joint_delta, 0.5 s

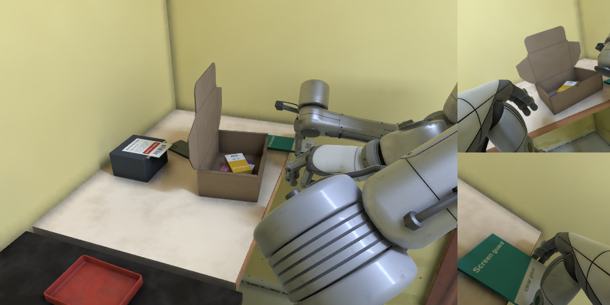R joints 4 6 -12 99 -32 -101 96, 498 -356 13, 11 -1 -99, 3 -100 1, 80, tips 11 3 134, 26 99 135, 7 99 135, -11 47 60. L joints 51 37 -112 133 -21 -94 130, 410 17 126, 25 -31 -91, -97 -4 -26, 69, tips 12 -8 134, 26 -93 135, 6 -93 135, -11 -44 71. Torso joints 930. Base. Camera 378 637 544, 29 -82 -50, -94 -33 -1

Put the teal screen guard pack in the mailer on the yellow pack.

R504506495515505482496485t500510500i500496500m500495499r500500500 Lt500501499i500500500m500500500r500500500 B500500500
